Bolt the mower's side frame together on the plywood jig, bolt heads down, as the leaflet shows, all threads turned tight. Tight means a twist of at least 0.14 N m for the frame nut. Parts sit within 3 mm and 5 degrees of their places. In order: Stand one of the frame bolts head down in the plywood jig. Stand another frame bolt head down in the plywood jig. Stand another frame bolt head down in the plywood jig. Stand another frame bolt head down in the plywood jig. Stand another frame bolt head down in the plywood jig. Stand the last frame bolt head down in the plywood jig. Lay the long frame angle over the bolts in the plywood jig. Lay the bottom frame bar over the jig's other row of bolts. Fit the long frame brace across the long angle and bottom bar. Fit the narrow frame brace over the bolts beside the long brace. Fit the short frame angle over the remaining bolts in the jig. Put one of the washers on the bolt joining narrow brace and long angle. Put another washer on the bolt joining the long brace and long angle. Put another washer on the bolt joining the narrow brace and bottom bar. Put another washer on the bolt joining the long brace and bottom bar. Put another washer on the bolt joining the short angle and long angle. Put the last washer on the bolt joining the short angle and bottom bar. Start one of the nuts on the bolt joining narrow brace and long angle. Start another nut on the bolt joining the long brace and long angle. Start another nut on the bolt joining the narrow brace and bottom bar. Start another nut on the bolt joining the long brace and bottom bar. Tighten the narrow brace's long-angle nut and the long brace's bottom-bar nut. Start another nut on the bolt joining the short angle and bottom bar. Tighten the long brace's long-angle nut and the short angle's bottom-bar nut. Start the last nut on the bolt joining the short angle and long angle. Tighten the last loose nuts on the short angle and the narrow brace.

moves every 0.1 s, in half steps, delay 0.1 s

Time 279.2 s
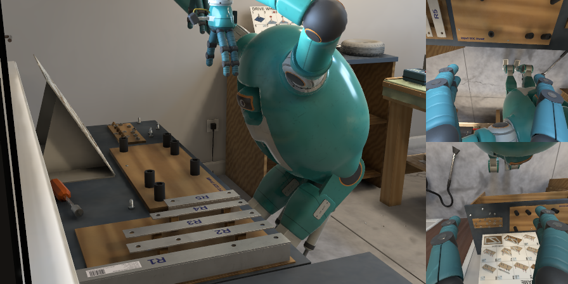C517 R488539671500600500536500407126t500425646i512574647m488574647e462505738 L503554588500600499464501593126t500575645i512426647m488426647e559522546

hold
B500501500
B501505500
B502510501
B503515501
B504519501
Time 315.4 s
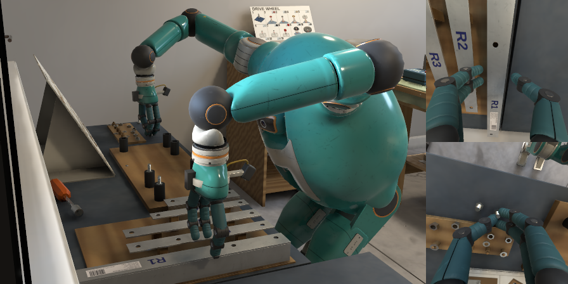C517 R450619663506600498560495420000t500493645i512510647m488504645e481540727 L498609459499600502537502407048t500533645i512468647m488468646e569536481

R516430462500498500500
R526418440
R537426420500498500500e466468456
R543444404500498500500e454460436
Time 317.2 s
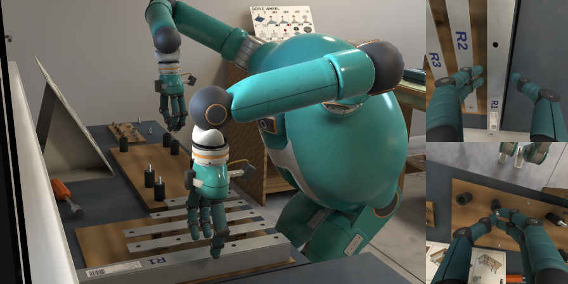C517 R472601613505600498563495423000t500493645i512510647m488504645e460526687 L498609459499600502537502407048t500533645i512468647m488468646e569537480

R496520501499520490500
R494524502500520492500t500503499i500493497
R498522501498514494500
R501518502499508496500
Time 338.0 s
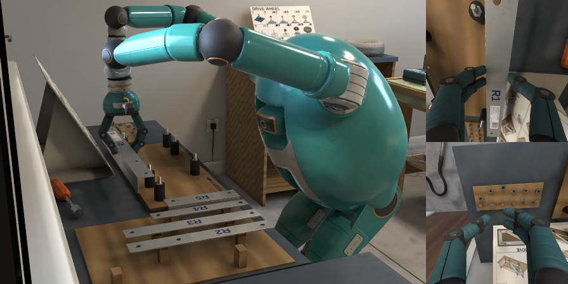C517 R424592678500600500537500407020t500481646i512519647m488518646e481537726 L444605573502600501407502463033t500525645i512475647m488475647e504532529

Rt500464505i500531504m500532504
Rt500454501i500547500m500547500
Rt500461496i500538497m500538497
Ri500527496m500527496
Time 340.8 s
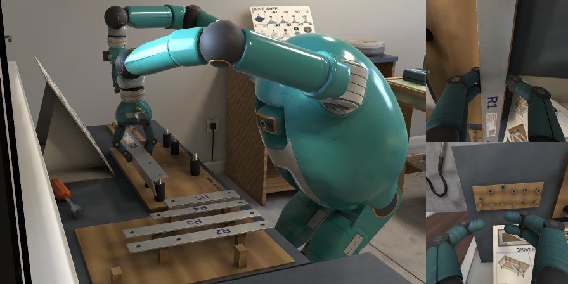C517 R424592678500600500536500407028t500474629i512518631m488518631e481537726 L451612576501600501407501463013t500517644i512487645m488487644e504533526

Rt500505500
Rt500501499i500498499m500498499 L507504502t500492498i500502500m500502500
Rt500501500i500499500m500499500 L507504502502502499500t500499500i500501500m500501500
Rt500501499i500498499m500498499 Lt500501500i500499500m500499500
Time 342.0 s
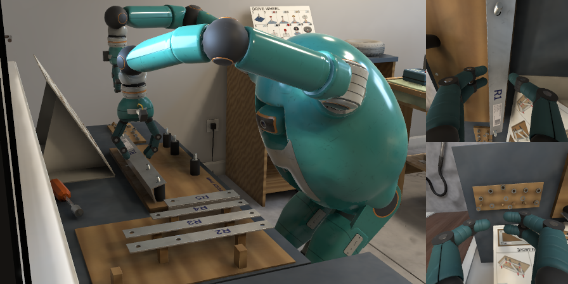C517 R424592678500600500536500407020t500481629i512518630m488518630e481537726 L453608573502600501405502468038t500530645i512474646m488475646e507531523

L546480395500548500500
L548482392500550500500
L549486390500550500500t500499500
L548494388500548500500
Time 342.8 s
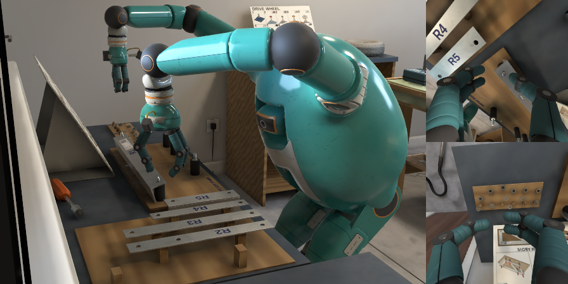C517 R424592678500600500536500407020t500481629i512518630m488518630e481537726 L473602527501600500407501537041t500529646i512471647m488471647e538531492

L549504390500550500500
L548508388498550501500
L547514390498550501500
L546520395498548501500e560512484
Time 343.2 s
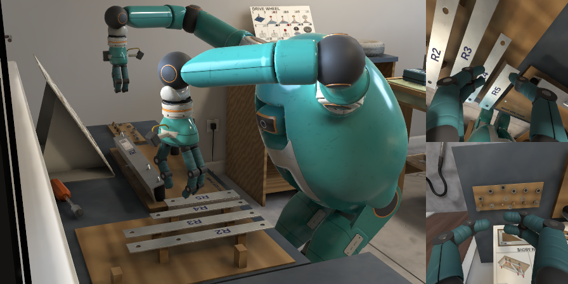C517 R424592678500600500536500407020t500481629i512518630m488518630e481537726 L484603502501600499428501569041t500529646i512471647m488471647e556535483

L545526397500548500500e555512488
L537524412500542500500e543512491
L527518436498530501500
L516510462498518501500
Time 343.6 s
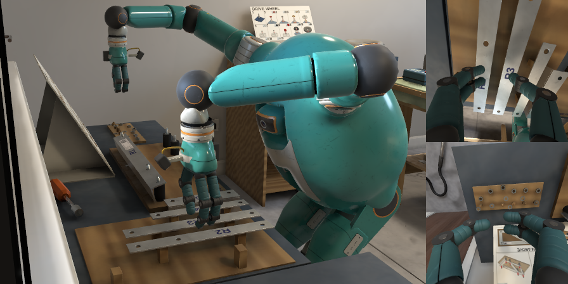C517 R424592678500600500536500407020t500481629i512518630m488518630e481537726 L493608480501600499455501589041t500529646i512471647m488471647e568538480

L508506483
hold
hold
L499498502500502500500
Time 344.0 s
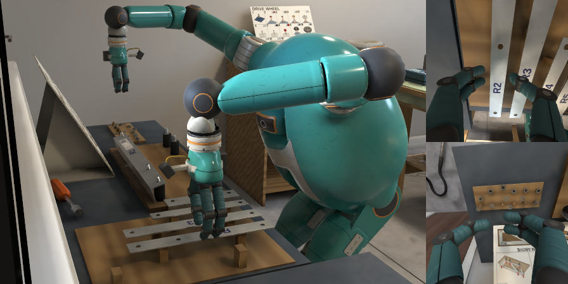C517 R424592678500600500536500407020t500481629i512518630m488518630e481537726 L495609475501600498462502593041t500529646i512471647m488471647e570539480

hold
L500500500500500500500
hold
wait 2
L498510501
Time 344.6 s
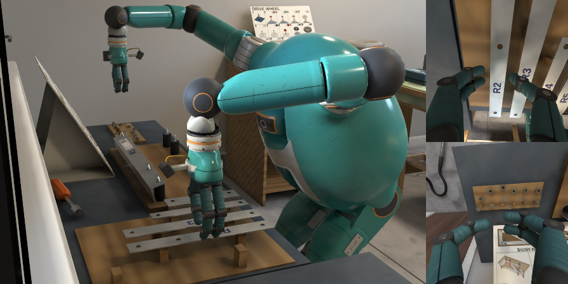C517 R424592678500600500536500407020t500481629i512518630m488518630e481537726 L495609475501600498463502593041t500529646i512471647m488471647e570539480

L498520501
L498524501
L500522500t500496500i500505500m500505500
L500512500t500495500i500506500
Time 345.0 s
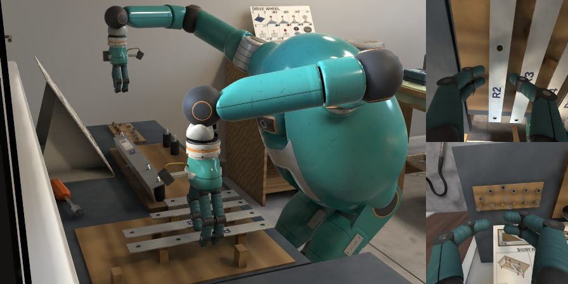C517 R424592678500600500536500407020t500481629i512518630m488518630e481537726 L495613475501600498463502593041t500529646i512471647m488472647e569540480

L500504500500502500500t500495500i500506500m500506500
Lt500495500i500506500m500506500
L500500500500500500500t500495500i500506500m500506500
Lt500499500i500503500m500501500
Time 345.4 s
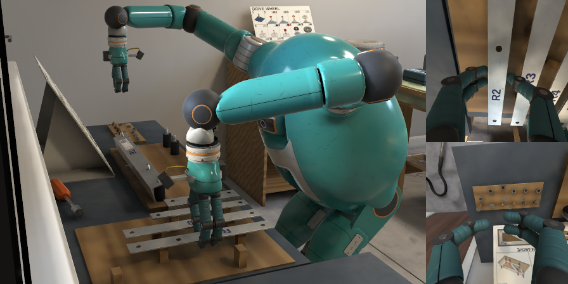C517 R424592678500600500536500407020t500481629i512518630m488518630e481537726 L495614475501600498464502593030t500525646i512477647m488477647e569540479

Lt500496499i500503499m500503499
Lt500492497i500506498m500505498
Lt500489496i500508497m500508497
hold
Lt500489496i500508497m500508497
Lt500489497m500508498
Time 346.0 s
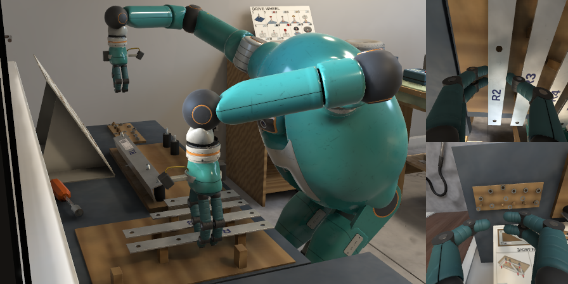C517 R424592678500600500536500407020t500481629i512518630m488518630e481537726 L495614475501600498463502593027t500523645i512479647m488479647e569540479

hold
L500496500
L500482500
L500464500
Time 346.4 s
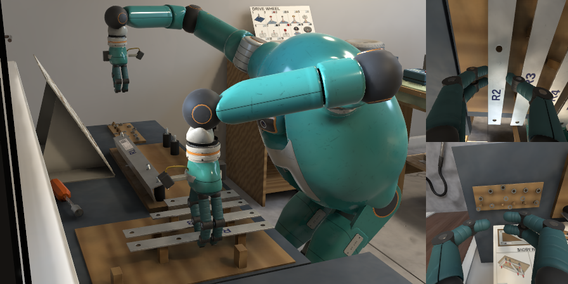C517 R424592678500600500536500407020t500481629i512518630m488518630e481537726 L495614475501600498463502593027t500523645i512479647m488479647e569540479

L498444509
L498436521500504500500
L495454556500518500500
L492478588500532500500e489484505
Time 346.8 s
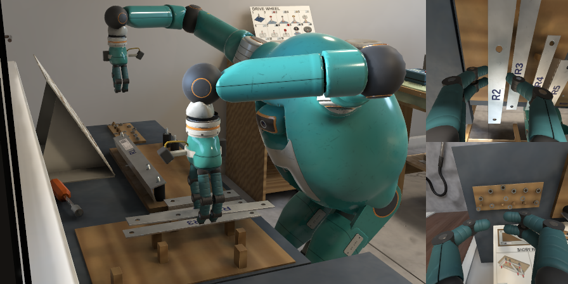C517 R424592678500600500536500407020t500481629i512518630m488518630e481537726 L495603477501600498464502593027t500523645i512479647m488479647e570538480

L491492603499538498500
L490498609499540498500
R500500500 L490500609500538500500
L490500609500538500500
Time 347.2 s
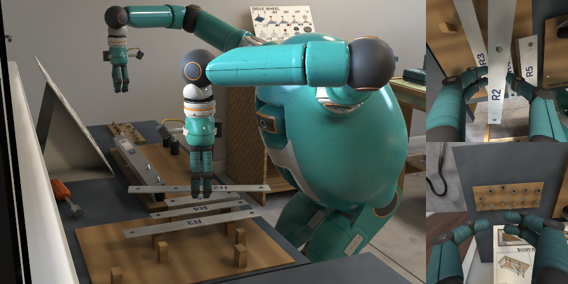C517 R424592678500600500536500407020t500481629i512518630m488518630e481537726 L493600502501600497494503600027t500523645i512479647m488479647e566536481

L490500609500538500500e448484515
L490500609500538500500e441484519
L490500609502536499500e436482525
L490500607502536499500
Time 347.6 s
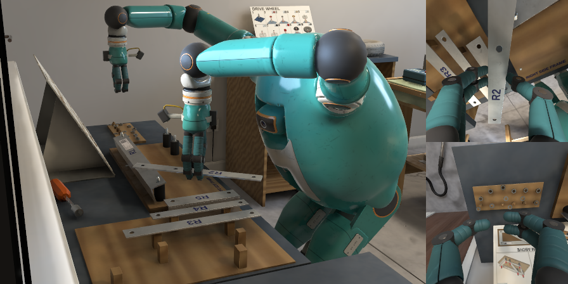C517 R424592678500600500536500407020t500481629i512518630m488518630e481537726 L491600526500600497523503597027t500523645i512479647m488479647e554533484

L490498607500538500500
L490498609500538500500
L490500607500538500500
L490500607502538499500e423488558
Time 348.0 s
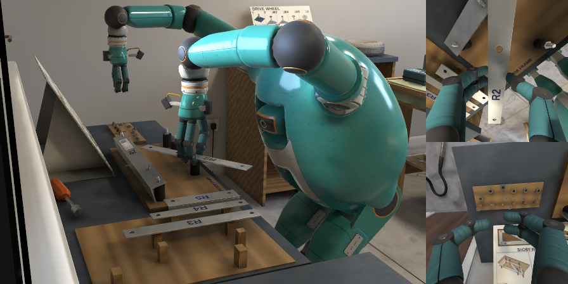C517 R424592678500600500536500407020t500481629i512518630m488518630e481537726 L488600550499600497549503587027t500523645i512479647m488479647e538530492

L490498609502538499500e426486566
L490498609500536500500e427490571
L489500610500538500500e429496577
L490500609500538500500e436498579
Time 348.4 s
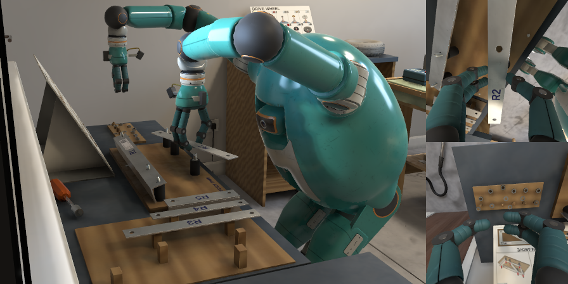C517 R424592678500600500536500407020t500481629i512518630m488518630e481537726 L486600574499600497572503569027t500523645i512479647m488479647e521527506

L490498609500538500500e442498586
L489500605502536501500e450502586
L492506592502532501500
L494512573500528500500
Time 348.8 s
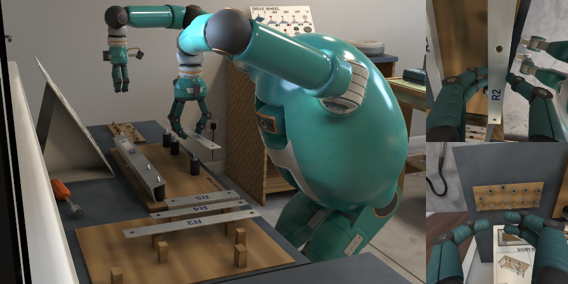C517 R424592678500600500536500407020t500481629i512518630m488518630e481537726 L484601597498600497589503546027t500523645i512479647m488479647e507527526

L497522545500516500500
L497528518
L499520504
hold
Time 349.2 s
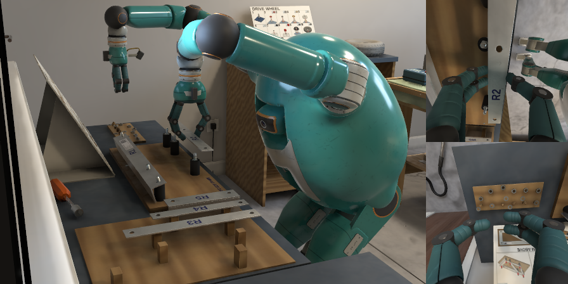C517 R424592678500600500536500407020t500481629i512518630m488518630e481537726 L484606606498600497593503537027t500523645i512479647m488479647e502531535

hold
hold
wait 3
L483498492501502498500
L469498488500502494500
